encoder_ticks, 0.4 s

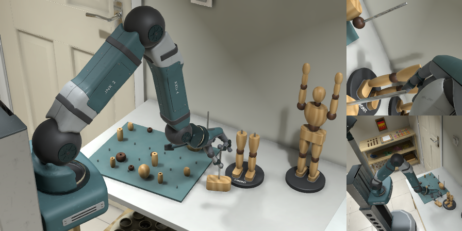R joints 1 42 127 -46 -32, 594 -11 135, 38 -32 -86, 88 41 24, 34, tips 15 13 124, 15 81 125, 6 44 75. Torso joints 626. Camera -395 -1052 1194, 51 67 -54, 80 -60 0
2055,2527,3492,1528,1683,34,15,13,124,15,81,125,6,44,75,626

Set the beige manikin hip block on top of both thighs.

2028,2534,3504,1497,1490,34,15,13,124,15,80,125,6,44,75,626
